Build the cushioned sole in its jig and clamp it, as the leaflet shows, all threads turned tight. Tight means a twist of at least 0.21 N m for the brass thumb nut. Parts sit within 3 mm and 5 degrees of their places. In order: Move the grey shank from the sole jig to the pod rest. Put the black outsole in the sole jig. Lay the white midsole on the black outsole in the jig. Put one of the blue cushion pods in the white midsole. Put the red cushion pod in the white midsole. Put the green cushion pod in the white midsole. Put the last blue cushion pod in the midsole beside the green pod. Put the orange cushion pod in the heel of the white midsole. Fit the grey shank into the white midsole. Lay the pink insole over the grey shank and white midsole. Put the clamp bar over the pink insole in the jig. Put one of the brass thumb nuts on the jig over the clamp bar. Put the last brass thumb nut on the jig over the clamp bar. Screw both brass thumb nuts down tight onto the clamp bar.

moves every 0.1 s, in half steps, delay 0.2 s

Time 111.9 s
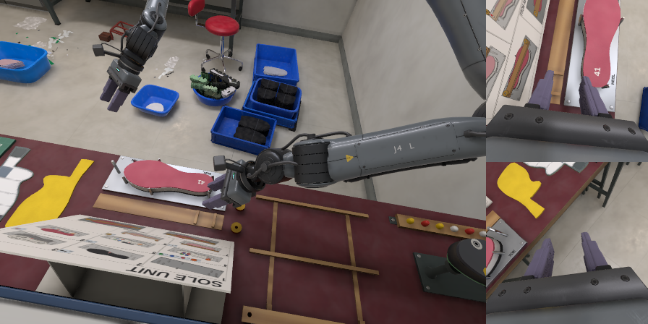C553 R412637396447572455436500576047e448575508 L503640318436577503515508599044e609545310

L576492431495500503500
L576492431495500503500
L575492429494500502500
L572494429494500502500
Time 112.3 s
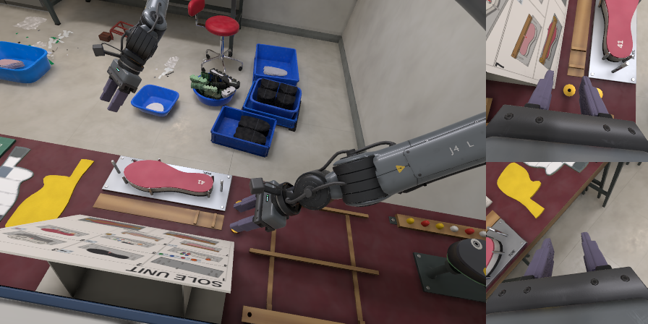C553 R412637396447572455436500577047e448575508 L518638305435576501515512598044e618533310

L571494427494500502500
L570492425494500502500
L567492422494500502500
L566492421494500502500
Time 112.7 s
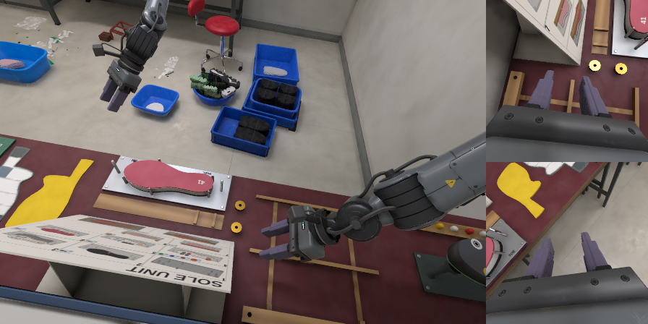C553 R412637396447572455436500577047e448575508 L536636287434575497515517597044e623524311

L563492420495500503500
L562492418495500503500
L562492418494500502500
L559496421496500501500
